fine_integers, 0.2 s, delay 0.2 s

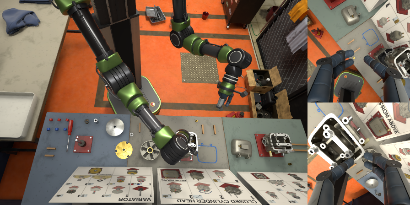R 675 -58 252, 0 1 -100, 42 -91 0, 21, tips 0 -19 145, 12 19 147, -12 19 147. L 626 230 313, 37 1 -93, 32 -94 12, 21, tips 0 20 146, 12 -18 146, -12 -18 146. Base. Camera 740 -253 1080, -34 23 -91, 48 88 4
67492,-5815,25203,-30618,-6801,-82,2129,0,-1911,14530,1151,1949,14666,-1152,1906,14678,62628,22954,31272,29835,5256,5709,2096,0,1980,14559,1151,-1848,14634,-1152,-1803,14629,0,0,0

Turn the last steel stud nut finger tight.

67833,-3253,25130,-30432,-7605,-48,2246,0,-2053,14523,1152,2002,14707,-1152,1936,14687,62617,22946,31263,29822,5258,5700,2100,0,1919,14488,1152,-1852,14636,-1152,-1807,14691,-12,-1,-1
